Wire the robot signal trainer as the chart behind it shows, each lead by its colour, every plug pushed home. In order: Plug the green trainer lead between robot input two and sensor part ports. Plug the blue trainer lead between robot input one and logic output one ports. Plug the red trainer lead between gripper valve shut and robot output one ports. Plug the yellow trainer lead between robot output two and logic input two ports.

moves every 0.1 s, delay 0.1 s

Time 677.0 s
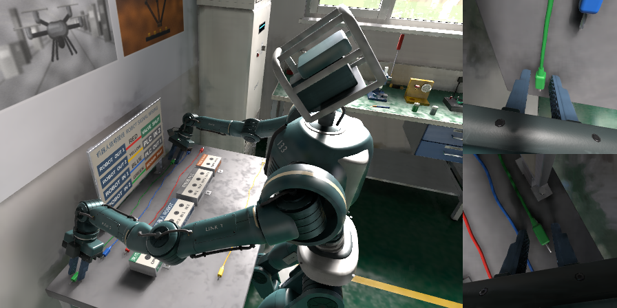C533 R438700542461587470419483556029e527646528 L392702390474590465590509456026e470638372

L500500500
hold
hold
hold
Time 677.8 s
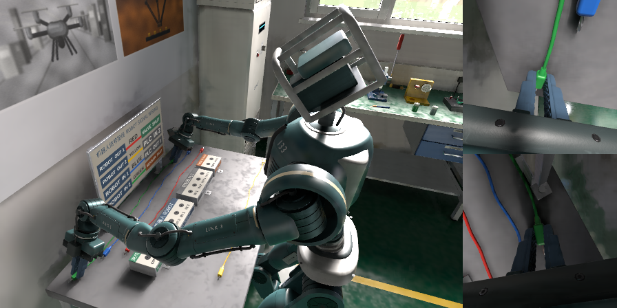C533 R438700544462588471418483554012e527646529 L393701391474590466589509456012e470638372

R509499525511493496500 L519483523
R511499529512492495500 L521480527
R511499529512493495500 L521480526
R509499524511494496500 L518483522
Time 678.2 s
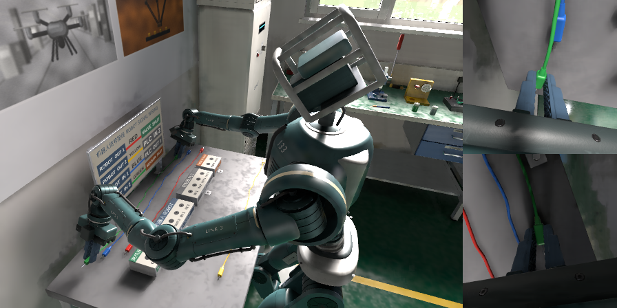C533 R442700554470593481412480543012e526641530 L401694401474590466589509456012e470638369

R506499518509495496515 L514488517
R503499511505497498514 L508494509
L503498504
R500500500
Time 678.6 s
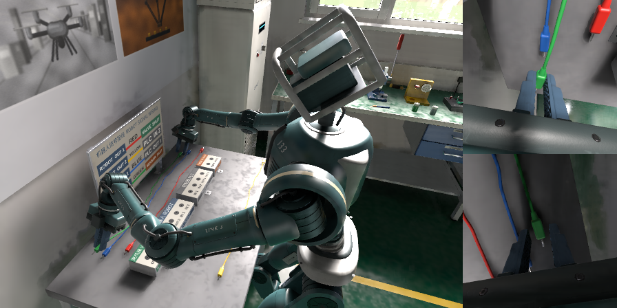C533 R444699560474596490409480536026e524638531 L406689407474590465590509456012e470638370

R500499499
R500492498502499499500
R500481496504498498500
R501474494509496497500
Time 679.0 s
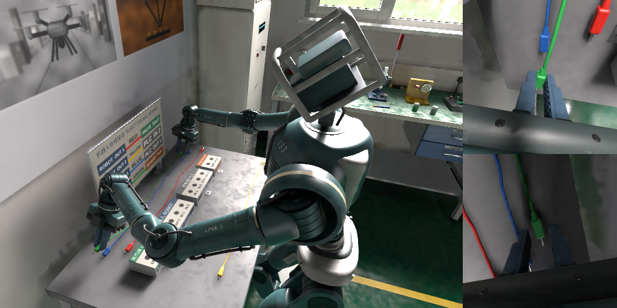C533 R444696559476597492408480534026e526638532 L406689407475590465590509456012e470638370

R502475493513494495500e507503504
R502481491516492494500
R501487492516492494500
R501492494517492494500
